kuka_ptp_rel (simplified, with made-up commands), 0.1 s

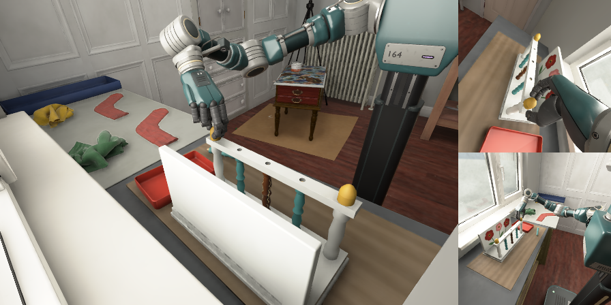R joints 59 44 -33 72 88 -92 -55, 605 -261 211, 1 0 -100, 31 95 0, 31, tips 15 24 125, 24 70 125, 6 70 125, -10 41 64, -21 39 58. Torso joints 712. Base. Camera 952 134 484, -59 -59 -55, -68 73 -5

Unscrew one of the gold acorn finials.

PTP_REL {A1 -2.18, A2 1.93, A3 0.17, A4 5.54, A5 -5.52, A6 4.16, A7 13.76}
GRIP(30.6)
SET_ring({ring_x 0.1, ring_y 0.0, ring_z 1.1})
